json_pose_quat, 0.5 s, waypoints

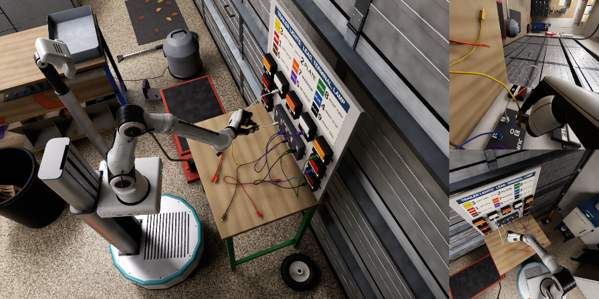R 680 269 215, 82 21 -53, -25 97 0, 0, tips 22 53 176, 23 81 178, 9 64 89, -15 62 79, -31 59 72. Base. Camera 557 -707 1564, -2 53 -85, 100 -5 -5
{"arm": {"position": [0.680, 0.269, 0.215], "rotation": [0.479, -0.110, 0.869, 0.059], "gripper": 0.000, "thumb": [0.022, 0.053, 0.176], "index": [0.023, 0.081, 0.178], "middle": [0.009, 0.064, 0.089], "ring": [-0.015, 0.062, 0.079], "little": [-0.031, 0.059, 0.072]}, "base": [0.000, 0.000, 0.000]}

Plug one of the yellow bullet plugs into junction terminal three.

{"arm": {"position": [0.762, 0.285, 0.182], "rotation": [0.464, -0.125, 0.875, 0.067], "thumb": [0.024, 0.074, 0.169], "index": [0.026, 0.060, 0.170], "middle": [0.009, 0.063, 0.089], "ring": [-0.014, 0.061, 0.079], "little": [-0.031, 0.059, 0.073]}}
